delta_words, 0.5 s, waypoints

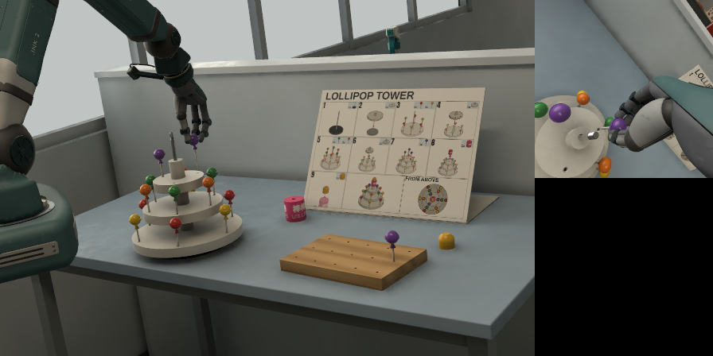R -214 356 1767, -8 98 -16, 46 18 87, 17, tips 15 30 124, 21 61 125, 4 62 125. Base. Camera 598, -3 26 97, 99 13 0

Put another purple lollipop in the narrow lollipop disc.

R left 3 down 2 away 4 tipnear 4 ccw 6 tipright 1 close 15t500507499i500494499m500498499 B500500500
